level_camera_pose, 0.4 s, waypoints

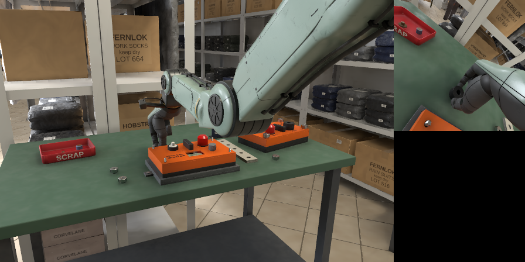R -125 342 978, 0 100 0, -41 0 91, 17, tips 19 30 148, 20 80 149, 8 52 84, -13 49 74. Base. Camera 367, 0 28 96, 100 0 0
R469586494500600500459500591017t500500500i500500500m500500500r500500500 B500500500

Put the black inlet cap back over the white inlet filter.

R469585494500600500459500591002t502523494i503480494m500500494r500501495
